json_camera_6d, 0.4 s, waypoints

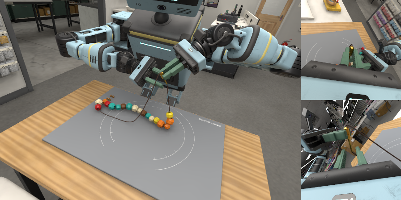R 46 -69 589, 75 43 -50, -57 81 -15, 31. L 47 -86 537, -82 57 7, -46 -72 52, 12. Base. Camera 475, 11 -82 -56
{"right": {"position": [0.046, -0.069, 0.589], "rotation": [-0.341, -0.402, -0.850, -0.571, 0.807, -0.152], "gripper": 0.031}, "left": {"position": [0.047, -0.086, 0.537], "rotation": [-0.346, -0.397, -0.850, -0.459, -0.718, 0.523], "gripper": 0.012}, "base": [0.000, 0.000, 0.000]}

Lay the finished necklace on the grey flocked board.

{"right": {"position": [0.000, -0.115, 0.609], "rotation": [-0.341, -0.401, -0.850, -0.570, 0.807, -0.152], "gripper": 0.031}, "left": {"position": [0.085, -0.035, 0.533], "rotation": [-0.422, -0.235, -0.875, -0.536, -0.714, 0.451], "gripper": 0.000}, "base": [0.000, 0.000, 0.000]}
